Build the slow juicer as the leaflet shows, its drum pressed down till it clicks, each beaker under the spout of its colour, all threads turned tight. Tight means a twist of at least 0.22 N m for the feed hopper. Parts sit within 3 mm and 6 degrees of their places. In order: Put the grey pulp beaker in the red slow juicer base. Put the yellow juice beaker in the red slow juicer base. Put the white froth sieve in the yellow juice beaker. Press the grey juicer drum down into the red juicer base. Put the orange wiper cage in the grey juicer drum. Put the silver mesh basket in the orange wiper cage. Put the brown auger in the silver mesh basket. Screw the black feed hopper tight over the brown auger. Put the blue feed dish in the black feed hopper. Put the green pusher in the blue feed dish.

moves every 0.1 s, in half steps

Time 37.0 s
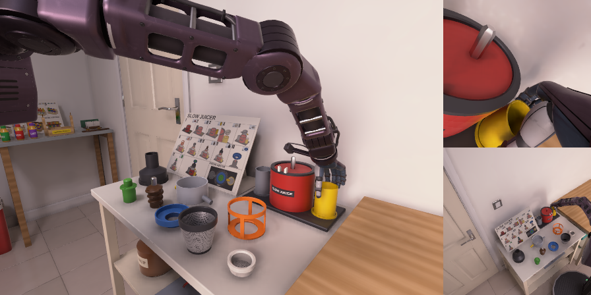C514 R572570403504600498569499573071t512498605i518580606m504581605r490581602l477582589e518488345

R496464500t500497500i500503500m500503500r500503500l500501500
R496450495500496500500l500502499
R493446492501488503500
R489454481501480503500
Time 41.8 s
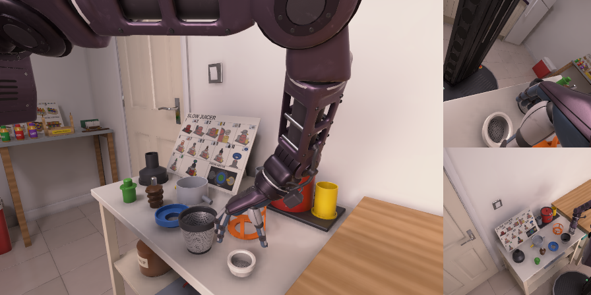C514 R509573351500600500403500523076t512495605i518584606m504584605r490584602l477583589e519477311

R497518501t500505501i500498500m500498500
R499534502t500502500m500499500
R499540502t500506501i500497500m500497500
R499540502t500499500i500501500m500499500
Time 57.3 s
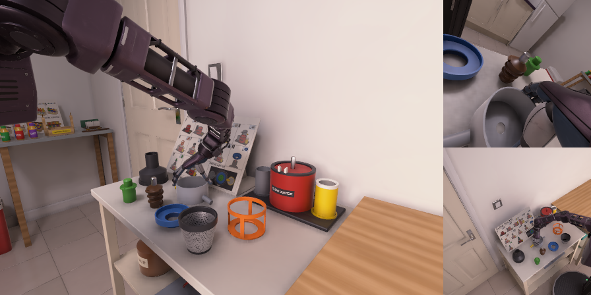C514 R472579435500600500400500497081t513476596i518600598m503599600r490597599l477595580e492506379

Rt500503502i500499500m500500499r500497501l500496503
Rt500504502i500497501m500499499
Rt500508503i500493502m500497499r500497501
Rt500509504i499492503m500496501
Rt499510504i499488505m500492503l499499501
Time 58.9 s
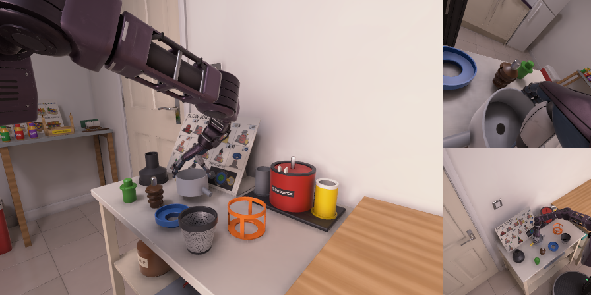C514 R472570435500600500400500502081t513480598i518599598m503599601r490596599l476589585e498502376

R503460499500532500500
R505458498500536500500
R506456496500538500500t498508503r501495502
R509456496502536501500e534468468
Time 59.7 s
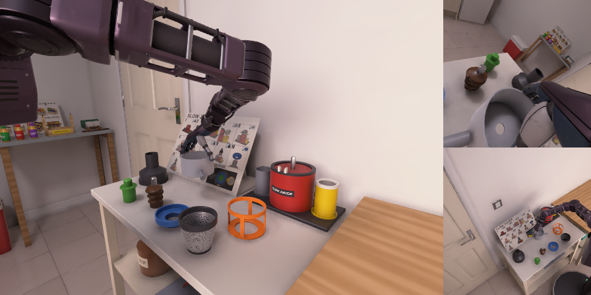C514 R477553434500600500415500553081t513480598i518599598m503598601r490596599l476589585e512490362

R523464494500536500500t497508502r501494502
R527466496500536500500
R528468494500536500500
R530470493500536500500
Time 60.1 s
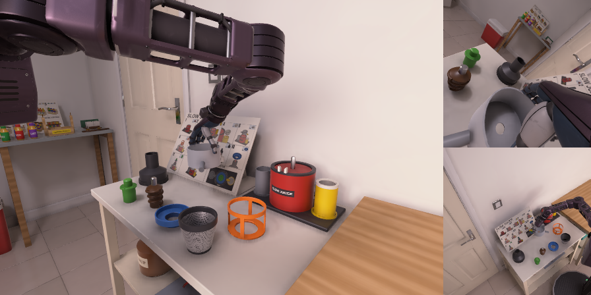C514 R483546433500600500433500574081t514481598i518599598m503599601r490596599l476589585e515486355

R530472493500536500500t496506502i499488505
R532472494500536500500
R533474492500538500500e510476476
R535476493500538500500
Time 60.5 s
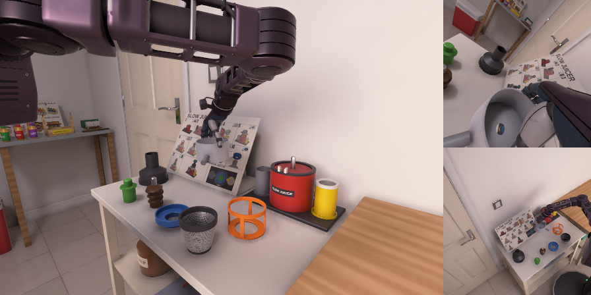C514 R491541432500600500455500590081t513480598i518599599m503599601r490596599l476589585e518481349

R535478493500536500500
R536480491500536500500
R538482492500538500500
R537482494500536500500
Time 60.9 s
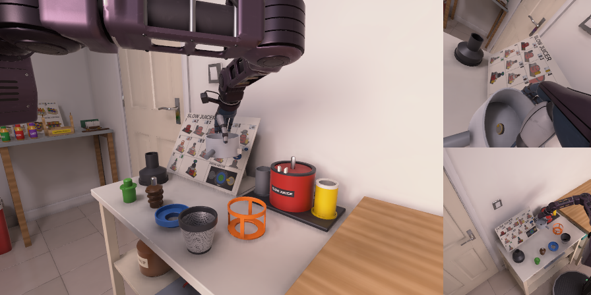C514 R499537430500600500482500598081t513480598i518599599m503599601r490596599l476589585e519479344

R537484494500536500500
R538484492501536498500
R538486492501538498500
R538488492500538500500
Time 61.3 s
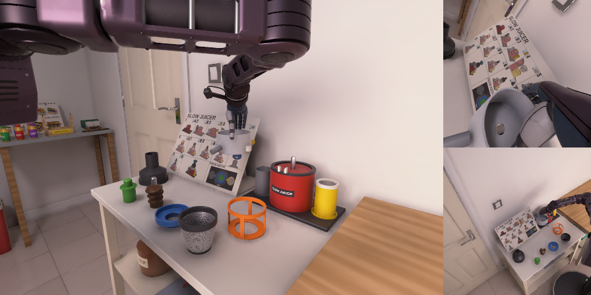C514 R508534429500600500509500600081t513480598i518599599m503599601r490596599l476589585e520478341

R538488492498536499500t496506502r501493502
R540488491498536499500
R539488493500536500500
R539490493501536498500
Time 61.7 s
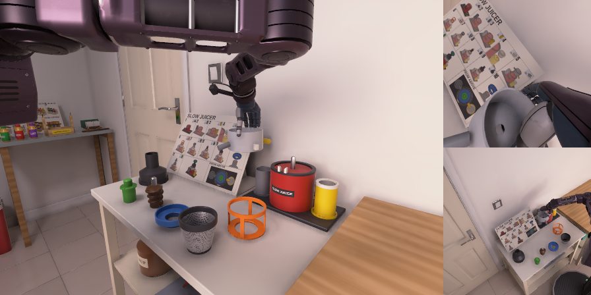C514 R517532428499600500536500593081t513480598i518599599m503598601r490595599l476589585e520478340

R538490492501536498500
R538490492500538500500
R539490493500538500500
R539490493498536499500
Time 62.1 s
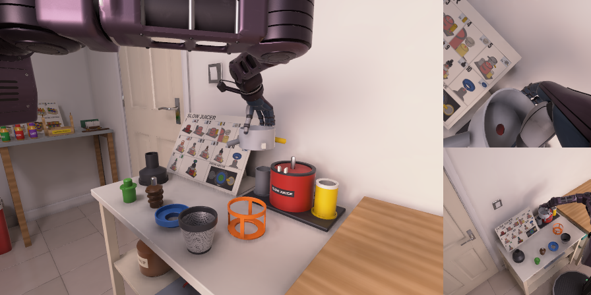C514 R526530426499600500561500579081t513480598i518599599m503598601r490595599l476589585e520478340

R539492491498536499500
R539492491501536498500e500490509
R539494493501536498500e498490513
R539494493500536500500e497498514
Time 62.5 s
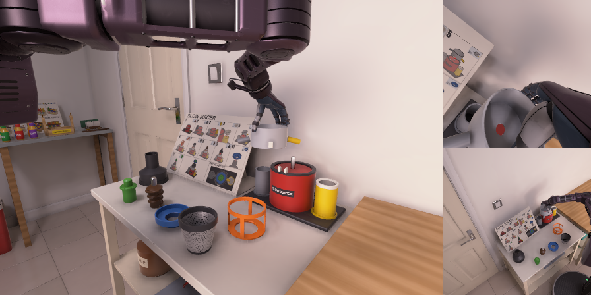C514 R535529425500600500580500560081t513480598i518599599m503598601r490595599l476589585e520476342

R539496493498536499500
R539496493499536497500
R539498493501538498500t498506502
R540502491500538500500
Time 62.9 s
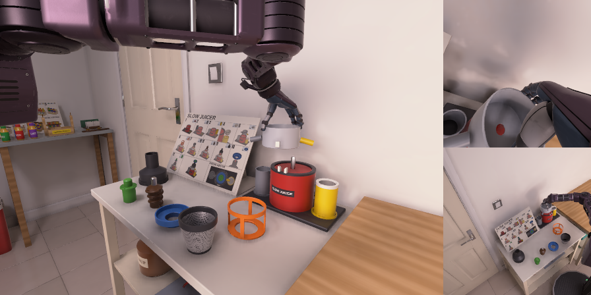C514 R544529423500600500593500536081t513480598i518599599m503598601r490595599l476589585e519477346

R538508492500536500500
R533514492500536500500
R525518495499532497500e491502527
R515518497499526497500e492496529
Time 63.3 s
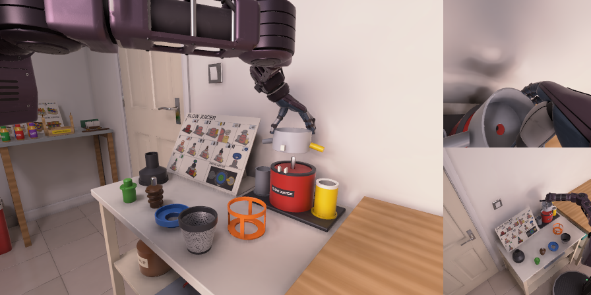C514 R552532422499600500599501510081t513480598i518599599m503598601r490595599l476589585e517478352

R507514499501518498500e494496521
R501508498500510500500e496498516
R499504497500506500500
hold
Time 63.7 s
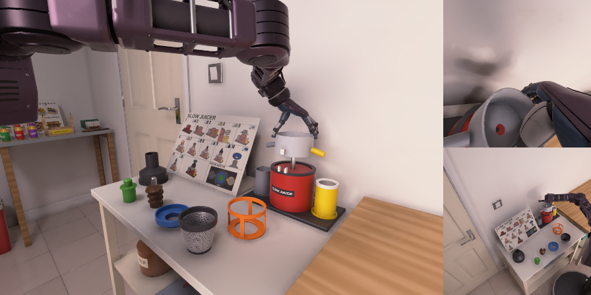C514 R553535422499600500600501501081t513480598i518599599m503598601r490595599l476589585e516477355

hold
R496496498
hold
R497500496502498496500
R498504495505498496500
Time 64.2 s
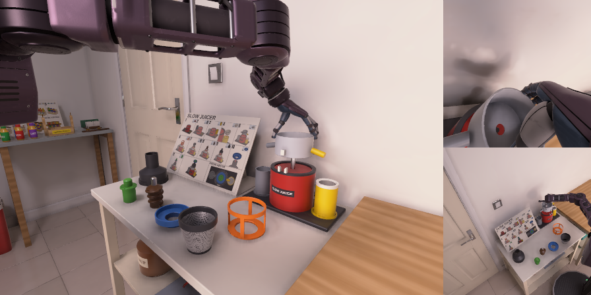C514 R553535422501600501600499501081t513480598i518599599m503598601r490595599l476589585e516478355

R500508496
R499508497
R498508499
R496508498
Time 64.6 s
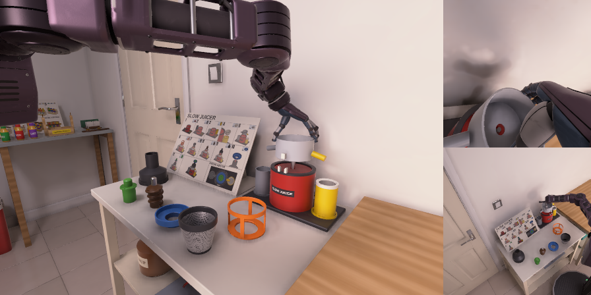C514 R554538421501600502600499501081t513480598i518599599m503598601r490595599l476589585e517478354

R496508498
R498508499
R498508499
R496508498
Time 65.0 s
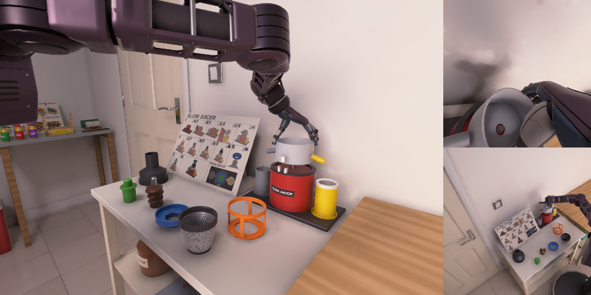C514 R554540421501600502600499501081t513480598i518599599m503598601r490595599l476589585e516479355

R496508498
R498508499
R498508499
R496508498
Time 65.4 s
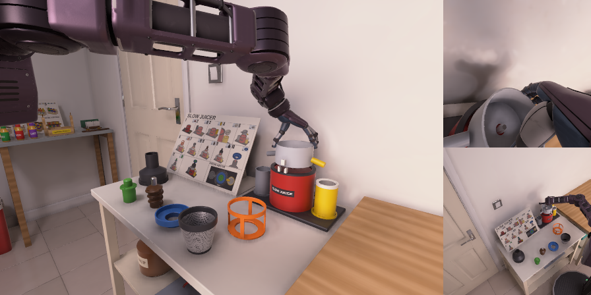C514 R554542421501600502600499501081t513480598i518599599m503598601r490595599l476589585e516480355

R496508498
R496508498t496507502m501494501
R498508499
R498508499
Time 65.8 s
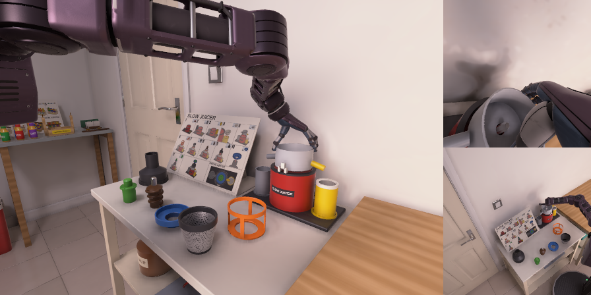C514 R554545421501600502600499501081t513480598i518599599m503598601r490595599l476589585e516482355

R496508498
R496508498
R498508499
R498508499
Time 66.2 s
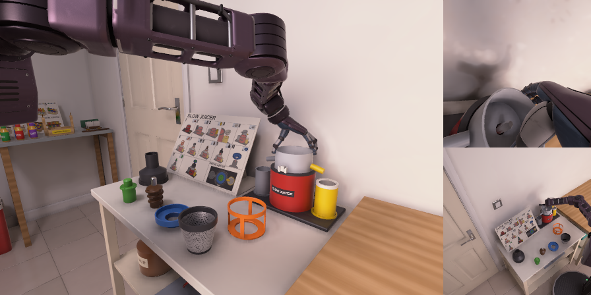C514 R554547421501600502600499501081t513480598i518599599m503598601r490595599l476589585e516483356

R496508498
R498498499
hold
hold
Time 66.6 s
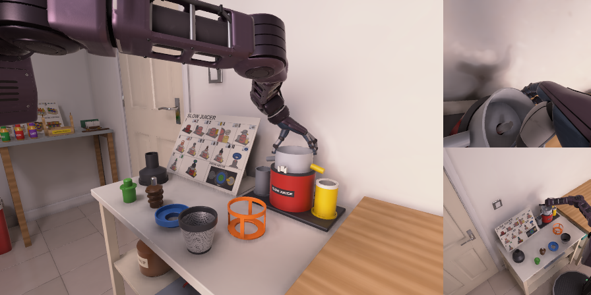C514 R554547422501600502600499501081t513480598i518599599m504599601r490596599l476589585e515483356

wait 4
R496502498
R496506498
R497510496i498487505m501493502r502493503
R498514499
R498520499
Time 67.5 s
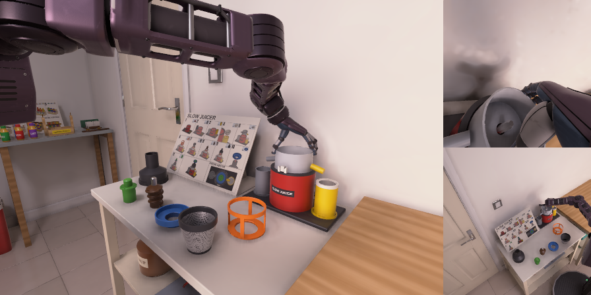C514 R554547421502600502600498501081t513480598i518599599m504599600r490596599l476589585e515483356

R498524499t496506502r501491503
R498528499t500512504i499490504m500493502r500495502
R498532499
R499534497
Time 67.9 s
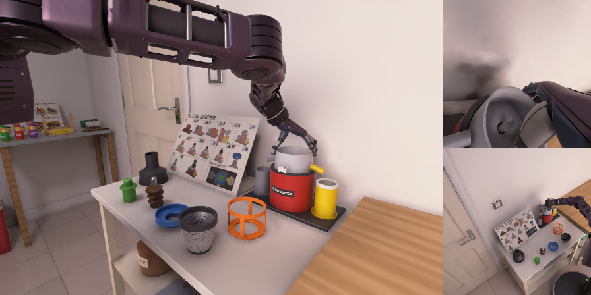C514 R553549421502600503600498501081t515481598i518601597m504600600r489597599l476589585e515484357

R499536497
R503504504500500500500
R502502501497500501500
hold
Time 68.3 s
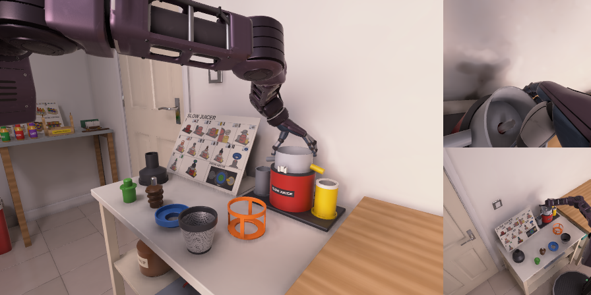C514 R553549421502600502600498502081t515481598i518601597m503599600r489597599l476589585e515484356

hold
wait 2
R500500500500500500500
hold
hold
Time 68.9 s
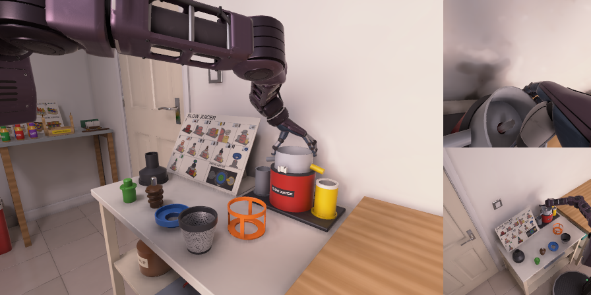C514 R553548421502600503600498502081t515481598i518601597m503599600r489597599l476589585e515484356

R500500500
hold
R498498499
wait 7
Rt499509504i500492504m500495502r501496501
Rt499503501i500497501m500498500r500499500
Rt500499499i500501499m500501499r500501499l500501499
Rt500498498i500503497m500503497r500503498l500503498
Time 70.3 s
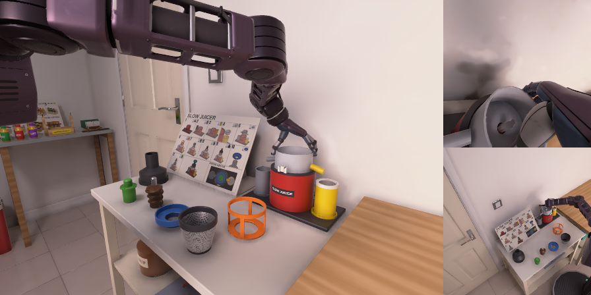C514 R553548421502600503600498502081t515480598i518601597m503600600r488597599l476589585e515484356

R498498499t500495496i500505496m500505496r500505497l500505496
Rt496490492i500509492m500510491r501512491l498514487
Rt497492493i499505496m500507494r501509493
Rt496494493r501507493
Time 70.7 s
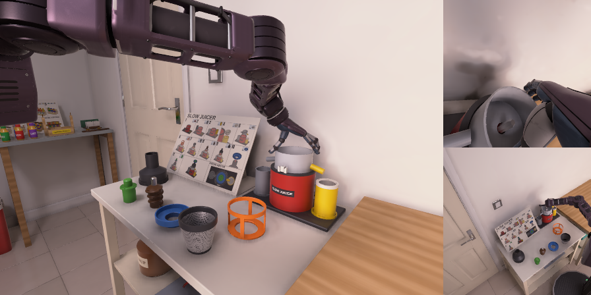C514 R554548421502600502600498502081t513471591i518610590m503609593r489607592l475598577e515484356

Rt499499498i500499501r500502497
Rt500500501i500499501m500499501r500501499l500503496
Rt501501502
hold
hold
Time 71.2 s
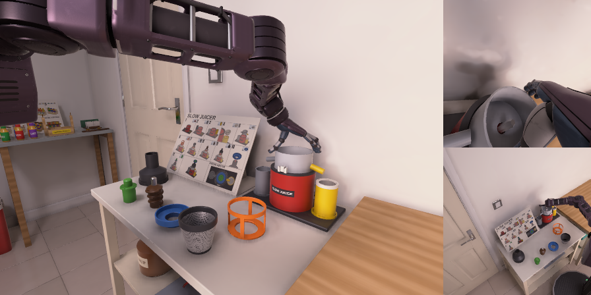C514 R553548421502600502600498502081t513470591i518608591m503609593r489610589l475602574e515484356

R498484499
R499466497t500503503i500496503m500496503r500496503l500500501
R493456492497498501500t500502501i500498501m500499500
R483452485497494501500t500506504i500496502m500498501
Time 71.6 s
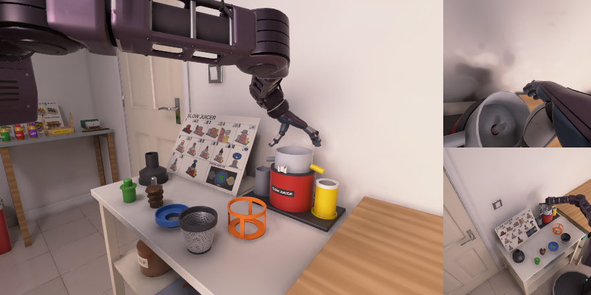C514 R553542421502600501600498503081t513472592i518606593m503606594r489606592l475601575e516481354

R462460469497488501500t500502501i500499500
R441472452496484503500t500503502i500498502m500498501
R426482438498480504500t500506504i500496503m500497502
R421488435499478502500t500499499i500499501m500499501e514480424
